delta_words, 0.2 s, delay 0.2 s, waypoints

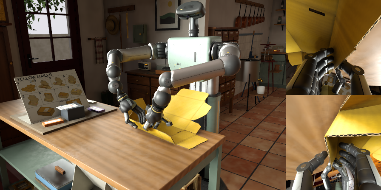R -35 460 1176, 51 83 -23, 70 -25 67, 29, tips 0 -24 145, 23 23 147, 0 23 147, -23 23 146. L 19 460 1116, -25 81 52, -64 26 -72, 0, tips 0 11 145, 23 -8 146, 0 -5 146, -23 -3 144. Base. Camera 510, -1 25 97, 100 3 0

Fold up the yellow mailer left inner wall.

R right 4 down 2 away 2 tipaway 1 cw 3 tipright 1 close 15t500508500i500492500m500492500r500493500 L left 1 down 1 tipnear 1 tipleft 1 open 2t500502500i500499500m500499500r500499500 B500500500
